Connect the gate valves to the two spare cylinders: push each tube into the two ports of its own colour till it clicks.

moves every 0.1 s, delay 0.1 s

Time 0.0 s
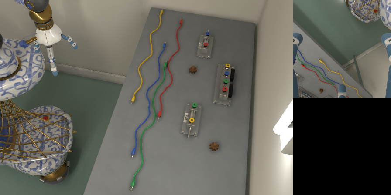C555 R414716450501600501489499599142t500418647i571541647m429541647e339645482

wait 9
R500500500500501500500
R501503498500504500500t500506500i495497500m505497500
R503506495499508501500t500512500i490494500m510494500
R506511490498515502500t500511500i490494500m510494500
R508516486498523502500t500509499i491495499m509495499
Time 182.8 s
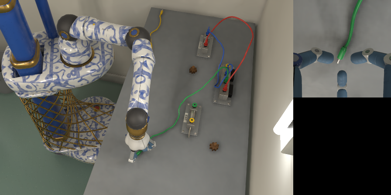C555 R490788385500600500561500421033t500476633i521512632m479512633e491712464

R506517502
R505519501
R503515501
R501509501
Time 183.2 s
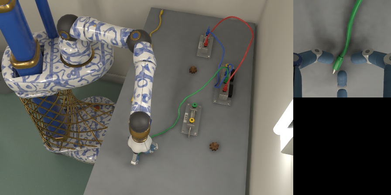C555 R492795385500600500561500421033t500476633i521512632m479512633e492715464

R500504500
hold
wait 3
R500501499t500502500i498499501m502499501
Rt500504500i496498500m504498500
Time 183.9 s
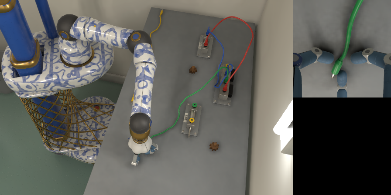C555 R492796385500600500561500421033t500476633i521512632m479512632e492716464

hold
Rt500504500i496497500m504498500
Rt500503500i496498500m504498500
Rt500503500i496498500m504498500
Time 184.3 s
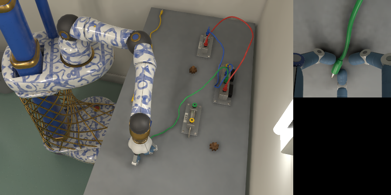C555 R492796385500600500561500421024t500480633i517510632m483510632e492716464

Rt500501500i496498500m504498500
Rt500498500i496498500m504497500
Ri496497500m504497500
Rm499500500
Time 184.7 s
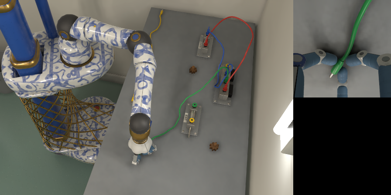C555 R492796385500600500561500421017t500481632i513508632m487508632e492716464

Ri496498500
Ri496498500
Ri496498501
Ri497498501
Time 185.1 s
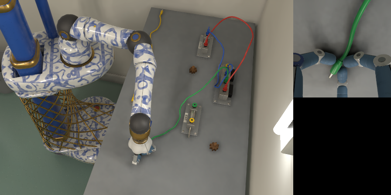C555 R492796385500600500561500421015t500480632i509505632m487508632e492716464

Ri496497500
Ri496497500
Ri496497500
Rt500505498i497498497m504498498
